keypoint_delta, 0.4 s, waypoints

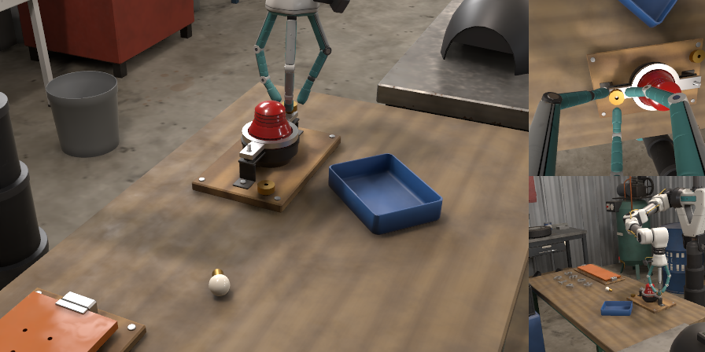R 37 491 1080, -3 100 -5, -90 -5 -44, 31, tips 0 -22 199, 19 11 199, -19 11 199. Camera 577, 0 51 86, 100 1 0

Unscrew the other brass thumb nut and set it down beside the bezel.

R500500500497496443503503557t500501500i499499500m500500500
